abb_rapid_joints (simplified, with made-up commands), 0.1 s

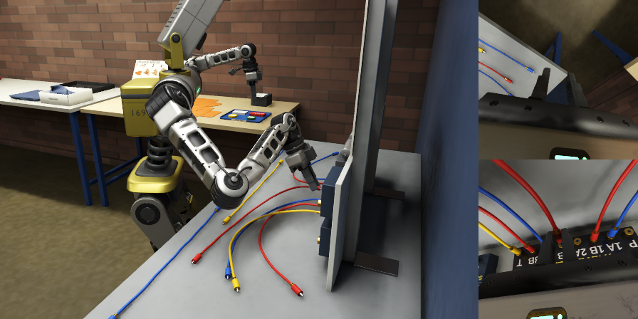R joints 42 37 -46 116 28 -106 72, 476 -210 78, 46 -21 -87, 40 91 0, 12. L joints 91 99 -73 121 96 -98 22, 312 430 207, 13 0 -99, 0 100 0, 28. Torso joints 426. Base. Camera 264 -1227 569, -1 93 -37, 100 1 -1
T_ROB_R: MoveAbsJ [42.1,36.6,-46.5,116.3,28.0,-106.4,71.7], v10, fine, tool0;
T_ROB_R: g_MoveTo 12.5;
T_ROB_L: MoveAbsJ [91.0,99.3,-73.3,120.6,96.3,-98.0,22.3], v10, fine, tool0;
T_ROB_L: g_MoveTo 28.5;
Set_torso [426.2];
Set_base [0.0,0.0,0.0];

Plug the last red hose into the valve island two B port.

T_ROB_R: MoveAbsJ [41.5,36.8,-46.8,113.2,27.0,-102.8,70.4], v150, fine, tool0;
T_ROB_R: g_MoveTo 0.0;
